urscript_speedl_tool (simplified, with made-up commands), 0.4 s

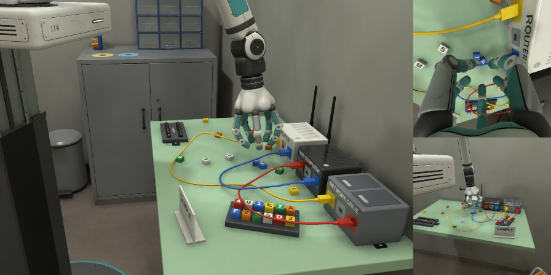R 147 392 915, 16 98 -9, 48 -16 -86, 49, tips 0 -33 147, 31 -10 146, 19 26 146, -19 26 146, -31 -10 146. Base. Camera 472, 0 39 92, 100 -1 0

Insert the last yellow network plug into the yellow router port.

speedl(in_tool([-0.012, 0.009, 0.038, -0.11, -0.34, -0.34]), a=5)
rq_move(176)
set_thumb([0.000, 0.000, 0.000])
set_index([0.000, 0.000, 0.000])
set_middle([0.000, 0.000, 0.000])
set_ring([0.000, 0.000, 0.000])
set_little([0.000, 0.000, 0.000])
set_base([0.000, 0.000, 0.000])
